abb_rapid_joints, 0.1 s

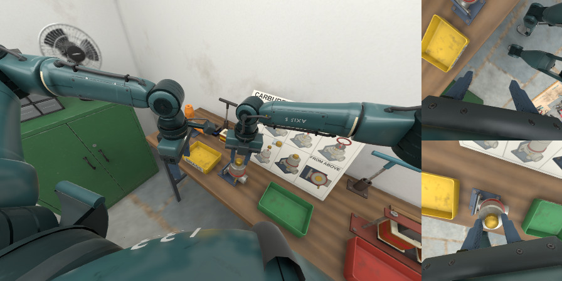R joints 96 6 -104 83 -83 77 -112, 454 40 122, 1 0 -100, 14 -99 0, 38. L joints 118 56 -115 132 101 -79 -9, 329 198 186, 0 -1 -100, -99 -15 0, 74. Torso joints 411. Base. Camera 108 28 524, 69 25 -68, 33 -94 0
T_ROB_R: MoveAbsJ [95.8,5.6,-104.1,82.6,-82.6,77.2,-112.4], vmax, fine, tool0;
T_ROB_R: g_MoveTo 37.9;
T_ROB_L: MoveAbsJ [117.9,55.8,-114.7,132.4,101.0,-78.7,-9.2], vmax, fine, tool0;
T_ROB_L: g_MoveTo 74.5;
Set_torso [410.8];
Set_base [0.0,0.0,0.0];

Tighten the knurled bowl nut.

T_ROB_R: MoveAbsJ [95.4,5.8,-103.6,82.6,-83.0,77.5,-128.0], vmax, fine, tool0;
Set_base [0.0,-0.1,0.0];
